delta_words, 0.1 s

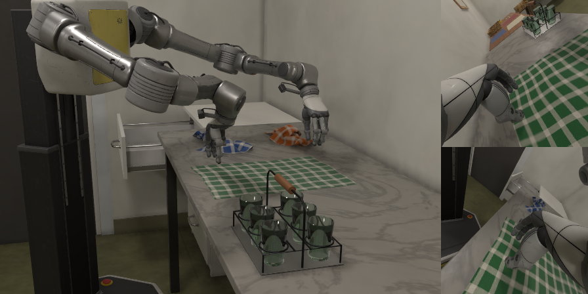R -20 434 1481, -1 100 2, -27 -2 96, 52, tips 13 17 134, 25 87 136, 7 84 135, -11 43 71. L 307 409 1591, 0 100 -2, -30 2 96, 52, tips 13 -17 134, 25 -85 135, 7 -86 135, -11 -44 71. Base. Camera 1319, 0 26 96, 100 0 0

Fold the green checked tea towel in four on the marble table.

R down 30 away 5 tipaway 0 close 3t500502500i500498500m500498500r500500501 L right 19 down 44 near 3 cw 1 tipright 1 close 1t500501500i500500500m500500500r500501500 B500500500
